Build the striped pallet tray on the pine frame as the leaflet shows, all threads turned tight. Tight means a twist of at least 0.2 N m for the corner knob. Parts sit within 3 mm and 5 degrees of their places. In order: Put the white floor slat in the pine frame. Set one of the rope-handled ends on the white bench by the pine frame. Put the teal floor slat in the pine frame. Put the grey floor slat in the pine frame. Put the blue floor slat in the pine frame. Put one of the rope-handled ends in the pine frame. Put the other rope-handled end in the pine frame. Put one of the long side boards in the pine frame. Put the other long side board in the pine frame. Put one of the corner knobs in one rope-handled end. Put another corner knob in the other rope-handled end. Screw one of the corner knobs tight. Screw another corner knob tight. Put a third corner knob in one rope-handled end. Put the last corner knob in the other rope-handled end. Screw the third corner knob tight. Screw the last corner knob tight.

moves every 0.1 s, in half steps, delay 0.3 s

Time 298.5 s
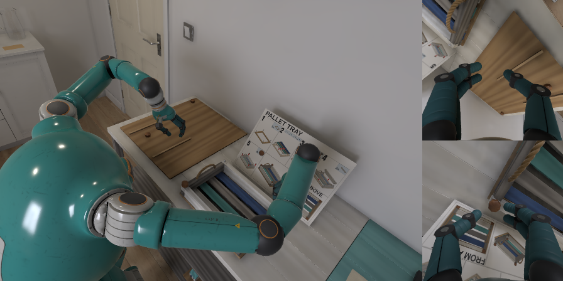C540 R589683388501600500404501527038t500472646i512527647m488527646e547638327 L479666454537592512408535515038t500528645i512473647m488473647e407624499

R500490500 L434494564499468504500
R500490500 L432496562500468506500
R500492500500502500500 L430500560500468506500
R500492500 L429504556499468504500
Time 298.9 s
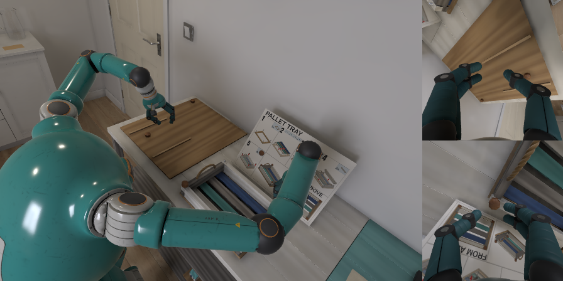C540 R589681388501600500404501528038t500472646i512527647m488527646e547637328 L466663470533593519407535491038t500528645i512473647m488473647e388621501

R500492500 L429510550500472503500
R500492500500502500500 L432516545501474501500
R500494500 L442520538501478499500
R500496500 L453522529500484497500
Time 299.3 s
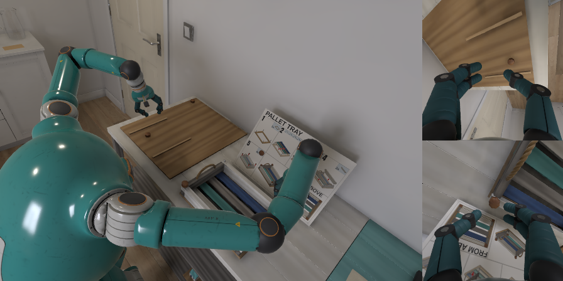C540 R589679388501600500404501529038t500472646i512527647m488527646e547636328 L451664483525594525411532468038t500528645i512473647m488473647e370618498

R500496500 L464520521500488497500
R500496500 L474516514501492499500
L487508507501496499500
R501500499
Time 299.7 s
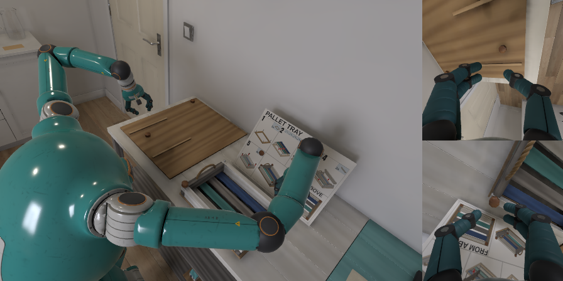C540 R589678388501600500405501530038t500472646i512527647m488527646e547635328 L439668491522593529417533456038t500528645i512473647m488473647e354616492

hold
R500500500 L500500500
hold
B499502500
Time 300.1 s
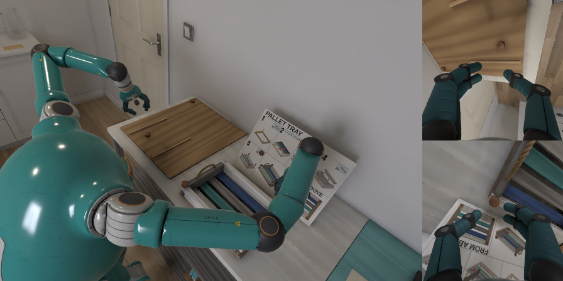C540 R589677388501600500405501530038t500472646i512527647m488527646e547635328 L436670493522593530418534454038t500528645i512473647m488473647e350614490

B497507500
B495512500
B494517500
B492521500
B490525500
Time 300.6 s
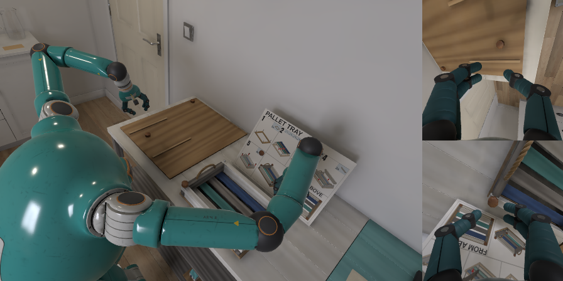C540 R587677388501600500405501530038t500472646i512527647m488527646e546635329 L435670493522593530418534454038t500528645i512473647m488473647e349614490

B489528499
B488531499
B487533500
B486535500
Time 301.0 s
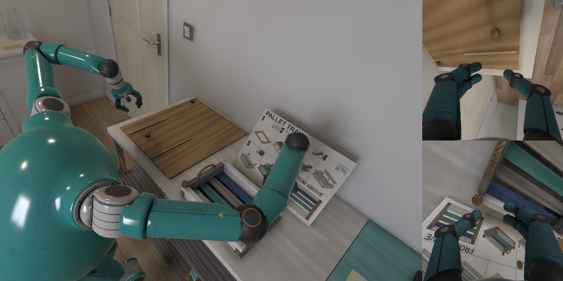C540 R578677393501600500405501530038t500472646i512527647m488527646e537635333 L425670498522593530418534454038t500528645i512473647m488473647e340614495

B486536500
B486536499
B486536499
B486536500
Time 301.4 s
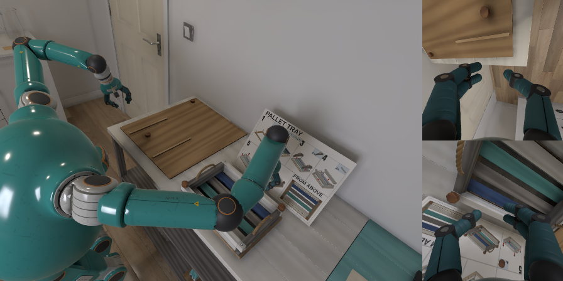C540 R563677400501600500405501530038t500472646i512527647m488527646e523635340 L411670506522593530418534454038t500528645i512473647m488473647e326614502

B487534500
B487532500
B488529500
B490525500
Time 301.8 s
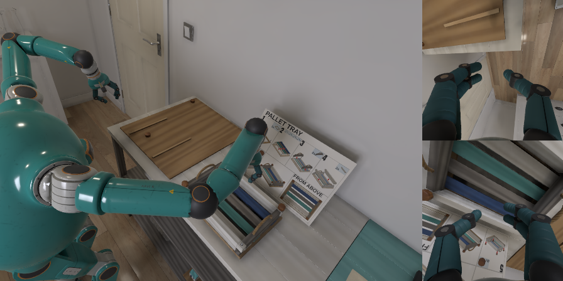C540 R548677408501600500405501530038t500472646i512527647m488527646e508635347 L395670513522593530418534454038t500528645i512473647m488473647e311614510

B492522499
B493518499
B495513500
B497509500
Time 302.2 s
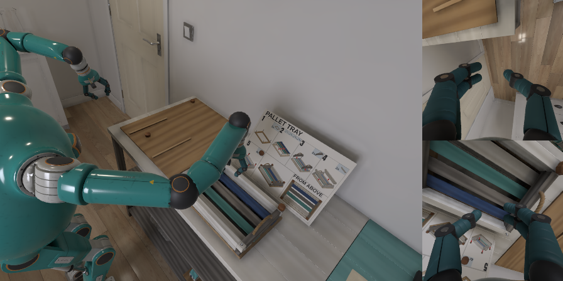C540 R535677414501600500405501530038t500472646i512527647m488527646e495635354 L383670519522593530418534454038t500528645i512473647m488473647e298614516

hold
L503500500
hold
hold
